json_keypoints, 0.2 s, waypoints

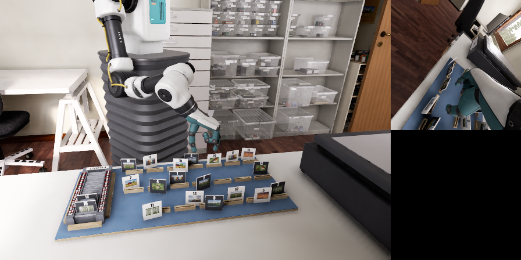R 500 -200 90, 4 -3 -100, 60 80 0, 34, tips 15 13 125, 15 80 126, 6 44 74, -10 40 66, -21 39 59. Base. Camera 947 -772 460, -60 70 -39, 75 66 2
{"arm": {"points": [495.6, -196.3, 209.3, 484.0, -221.9, 89.6, 516.6, -178.7, 89.4], "thumb": [15.5, 12.9, 124.6], "index": [15.2, 80.5, 125.6], "middle": [6.5, 43.6, 73.8], "ring": [-9.5, 39.9, 65.8], "little": [-21.3, 39.2, 59.4]}, "base": [0.0, 0.0, 0.000]}

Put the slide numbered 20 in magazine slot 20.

{"arm": {"points": [506.4, -164.8, 205.3, 490.8, -186.6, 85.3, 523.4, -143.4, 85.4], "thumb": [15.5, 12.6, 124.6], "index": [15.2, 80.2, 125.6], "middle": [6.5, 43.6, 73.4], "ring": [-9.5, 40.1, 65.3], "little": [-20.9, 39.4, 59.6]}, "base": [0.1, 0.1, 0.000]}
